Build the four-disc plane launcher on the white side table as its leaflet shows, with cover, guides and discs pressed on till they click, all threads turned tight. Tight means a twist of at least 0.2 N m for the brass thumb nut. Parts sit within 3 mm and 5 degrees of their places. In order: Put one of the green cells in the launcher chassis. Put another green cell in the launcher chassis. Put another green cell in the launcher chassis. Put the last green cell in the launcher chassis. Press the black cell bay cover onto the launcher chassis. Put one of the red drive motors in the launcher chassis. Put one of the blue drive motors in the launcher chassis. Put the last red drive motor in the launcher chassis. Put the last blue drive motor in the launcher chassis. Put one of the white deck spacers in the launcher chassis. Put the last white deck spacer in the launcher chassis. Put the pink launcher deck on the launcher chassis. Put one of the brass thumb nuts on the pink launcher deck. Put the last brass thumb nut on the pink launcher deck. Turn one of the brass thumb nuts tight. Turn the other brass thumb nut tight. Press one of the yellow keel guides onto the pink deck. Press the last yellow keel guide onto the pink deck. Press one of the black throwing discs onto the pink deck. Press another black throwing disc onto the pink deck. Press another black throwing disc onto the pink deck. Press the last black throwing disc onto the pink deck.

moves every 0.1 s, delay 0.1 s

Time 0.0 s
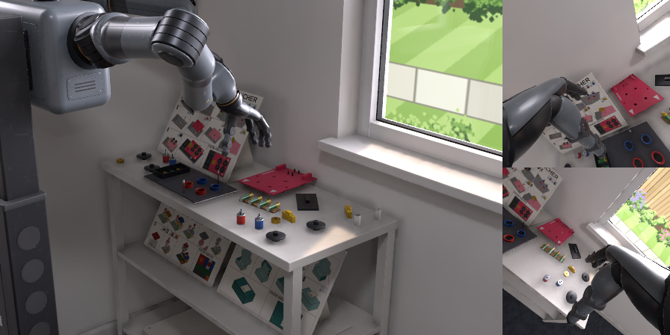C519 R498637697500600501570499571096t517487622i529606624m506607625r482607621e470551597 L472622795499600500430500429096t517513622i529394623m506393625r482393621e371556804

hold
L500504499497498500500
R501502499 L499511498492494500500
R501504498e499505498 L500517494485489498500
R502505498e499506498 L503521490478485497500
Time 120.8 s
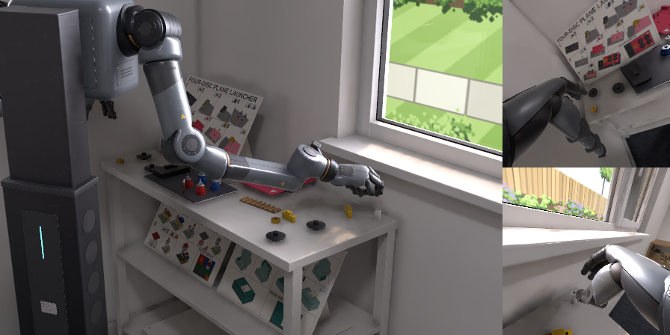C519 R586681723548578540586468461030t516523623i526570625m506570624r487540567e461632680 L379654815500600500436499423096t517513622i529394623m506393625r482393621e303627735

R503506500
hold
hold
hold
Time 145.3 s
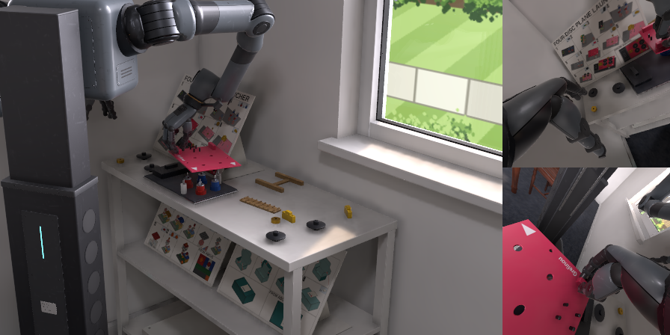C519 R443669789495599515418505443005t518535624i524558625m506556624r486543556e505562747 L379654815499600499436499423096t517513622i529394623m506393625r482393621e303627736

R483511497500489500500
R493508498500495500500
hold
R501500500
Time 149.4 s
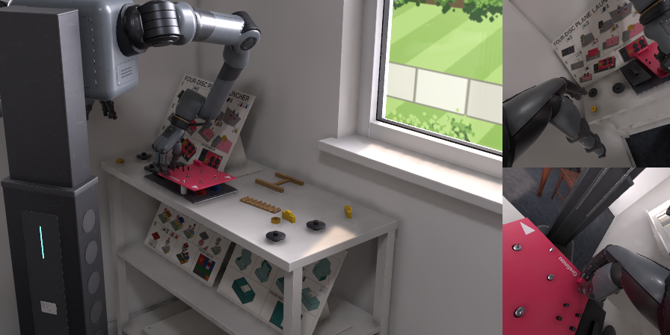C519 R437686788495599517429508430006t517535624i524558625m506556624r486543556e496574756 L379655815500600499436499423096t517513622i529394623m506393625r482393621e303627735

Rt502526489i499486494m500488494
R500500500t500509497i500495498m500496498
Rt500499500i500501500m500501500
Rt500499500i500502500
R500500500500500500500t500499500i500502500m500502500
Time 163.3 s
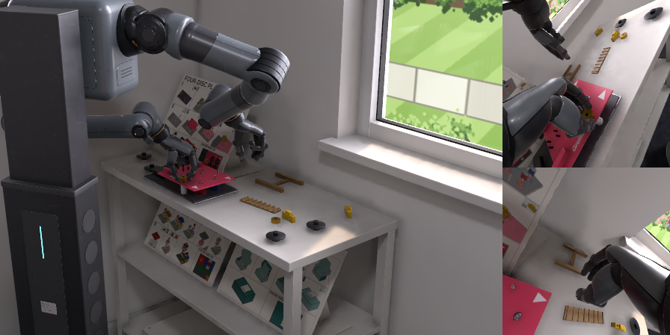C519 R501671774498600501586501551026t517525623i525568624m506568624r487540567e513585684 L451686768501600504402502482018t517470623i525435624m506435624r486458557e339636750

hold
L500500500t500495499i500502500m500503499
Lt500501500i500501500m500501500
Li500499500m500499500
Lt500501500i500498500m500498500
Lt500502500i500497500m500498500
Lt500503500i500497500m500497500
Lt500506500i500496500m500495500r500501504
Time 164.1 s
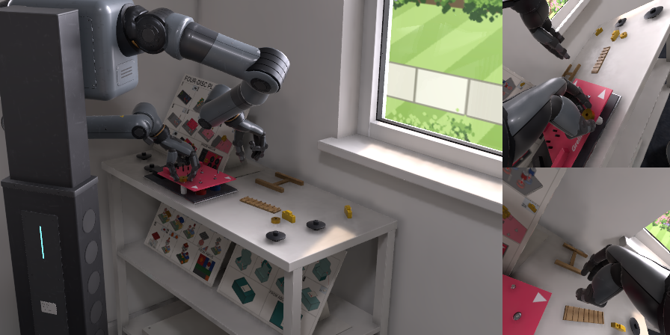C519 R501671774498600501586501551026t517525623i525568624m506568624r487540567e513585684 L451686768501600504402502482024t517472623i525432624m506433624r486458557e339636750

Lr500501505
Lr500501505
Li500499500r500501505
R501500500500498500500t500495500i500505500m500505500 L499495500i500499500r500501505
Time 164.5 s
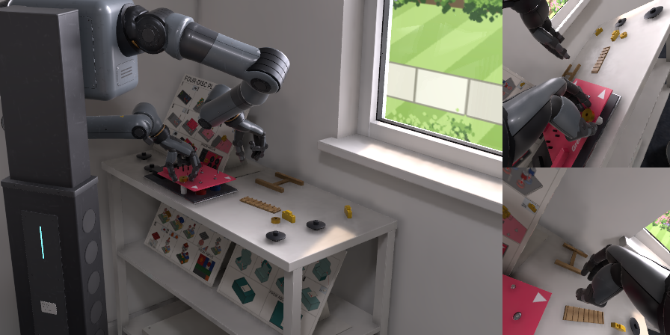C519 R501671774498600501586501551026t517525623i525568624m506568624r487540567e513585684 L451686768501600504402502482033t517478623i526429624m506428624r487459562e339636750

R504501498500493500500 L499487501
R508502494500487500500 L498481507500504500500
R513503491500481500500 L496478517500512501500r500500501
R516504490500476500500 L492483527499520501500
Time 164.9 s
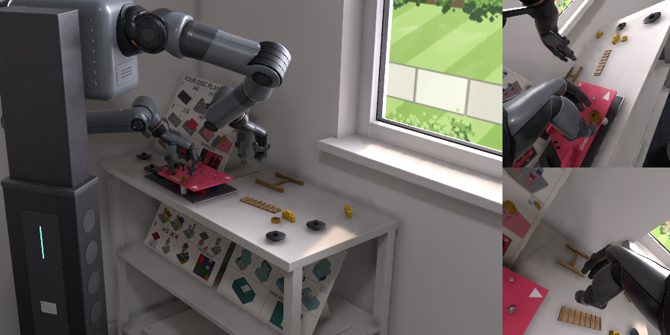C519 R503671773498600500578501562036t517520623i526573624m506573624r487540567e514581682 L450681770501600504401502486033t517478623i526428624m506428624r487460566e338635752

R519504489501471500500 L488491537499526501500
R519504489501469500500 L486497542499529502500
R519504487500468500500 L486499544499530502500
R520504486500468501500 L486499544498530501500
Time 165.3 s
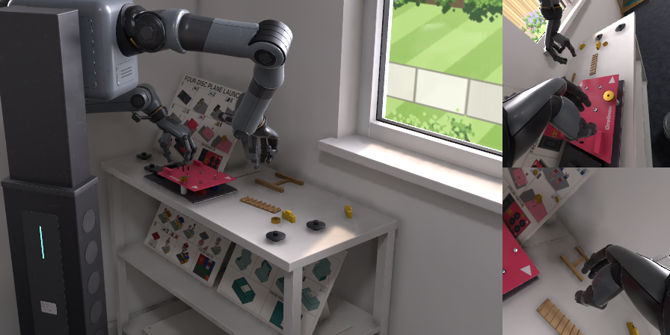C519 R510673769499600501551499586036t517520623i526573624m506573624r487540567e515568678 L446677783501600504402500519033t517478623i526428624m506428624r487460567e335627774

R520504484500467501500 L486499545498530501500e512470539
R520505482500468501500 L488499542498530501500
R519505479500469500500 L489500538498528501500
R518504477500468500500 L491502532498522500500
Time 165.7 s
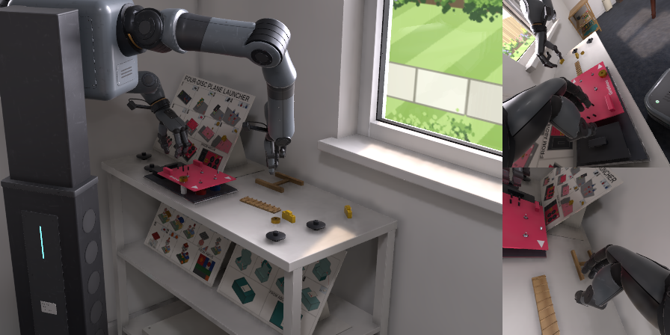C519 R519674762499600501505499600036t517520623i526573624m506573624r487540567e513567673 L440678801500600502419499559034t517478623i526428624m506428624r487460567e340615791

R516504475500468500500 L494507521499515500500
R512503470500469500500 L496508512500508500500
R508502462500468500500
R502501453500470501500 L499500501500501501500
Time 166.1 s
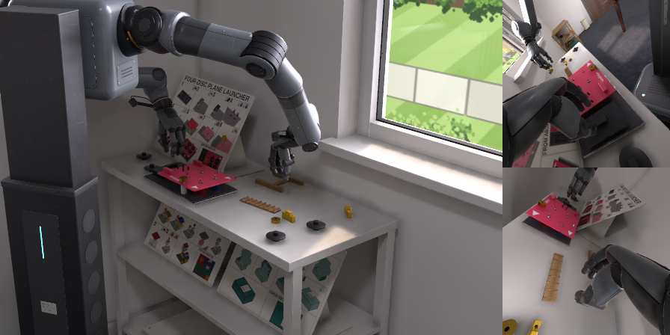C519 R526676751500600502459498591036t517520623i526573624m506573624r487540567e510573669 L437680811500600500436500577034t517478623i526428624m506428624r487460567e348610795

R495501445499474501500
R489506446499480500500 L500500500500500500500
R484515453499488500500
R486522469500495500500 L499500500
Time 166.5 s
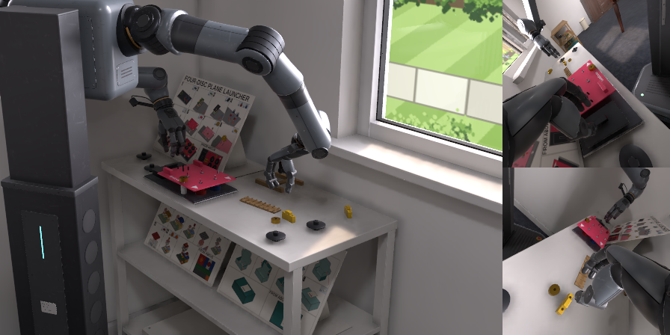C519 R524678727499600502426498568036t517520623i526573624m506573624r487540567e509569664 L437680812500600500437500577034t517478623i526428624m506428624r487460567e348609796

R493524485
R498519497
R500509501499500500500
hold
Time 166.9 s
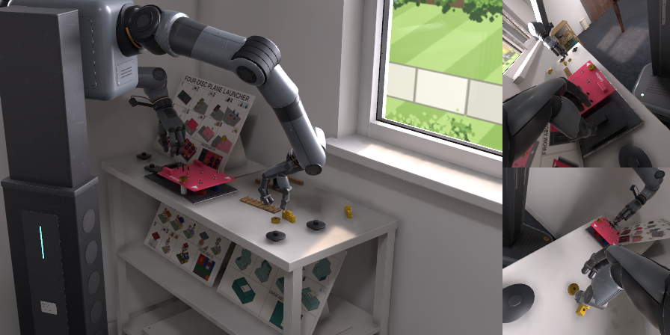C519 R521686721499600503425498566036t517520623i526573624m506573624r487540567e506575661 L437680812500600500437500577034t517478623i526428624m506428624r487460567e348610796

hold
hold
hold
R500500499
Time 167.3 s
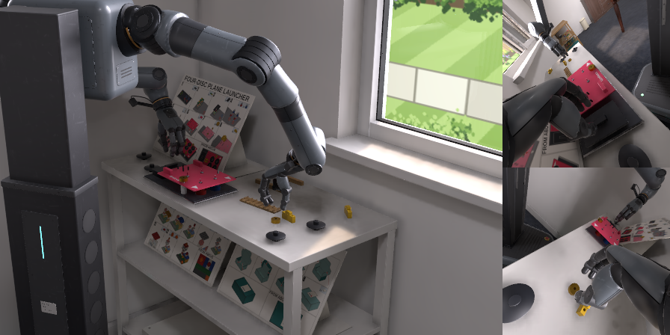C519 R520687721499600502425498566036t517520623i526573624m506573624r487540567e506575662 L437680812500600500437500577034t517478623i526428624m506428624r487460567e348609796

R501500499 L501500500
R501500499
hold
hold
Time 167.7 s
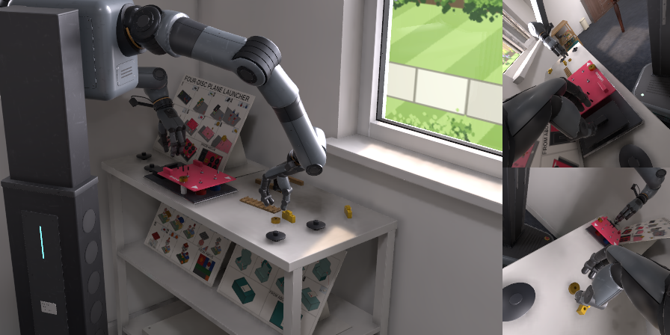C519 R521687721499600502425498566036t517520623i526573624m506573624r487540567e506575662 L437680812500600500437500577034t517478623i526428624m506428624r487460567e348609796

hold
R500510500
R499520500
R499522501
R500519501
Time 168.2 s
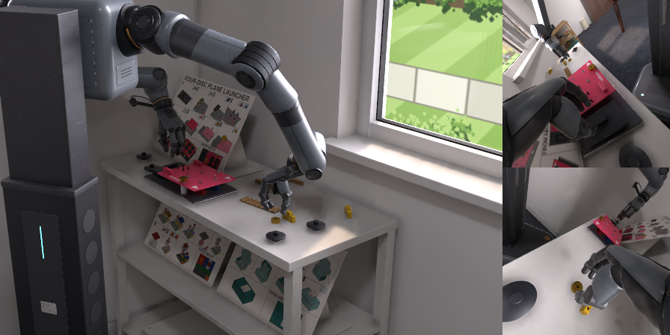C519 R521691721499600502425498566036t517520623i526573624m506573624r487540567e506579662 L437680812500600500437500577034t517478623i526428624m506428624r487460567e348609796

R500514500 L500500500
R499509500 L499500500
R499505501
hold
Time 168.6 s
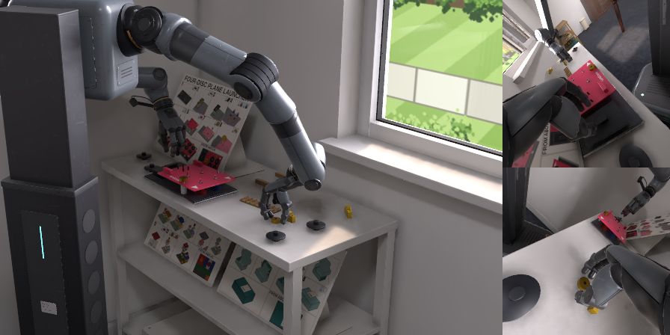C519 R521697721499600502425498566036t517520623i526573624m506573624r487540567e505585664 L437680812500600500437500577034t517478623i526428624m506428624r487460567e348609796

hold
Rt500503500i500498500m500498500
Rt500509500i499493500m500492500
Rt500512500i499489500m500489500
R500500499t500510500i499489500m500490500 L501500500
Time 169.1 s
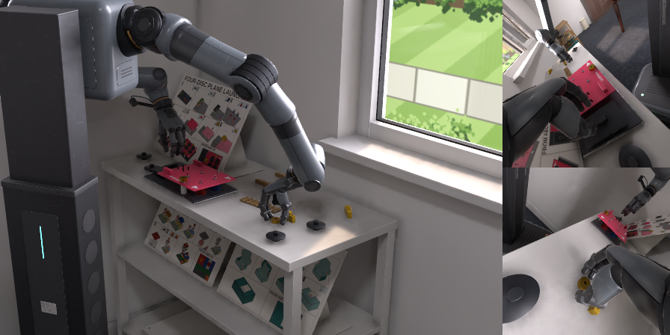C519 R520698722499600502425498566031t517523623i526571624m506570624r487540567e505586664 L437680812500600500437500577034t517478623i526428624m506428624r487460567e348610796

Rt500503500i500499500m500499500r500500499
Rt500506498i500500499m500498498r500500497
Rt501512496i500498498m500496497
Rt501511496r500500497
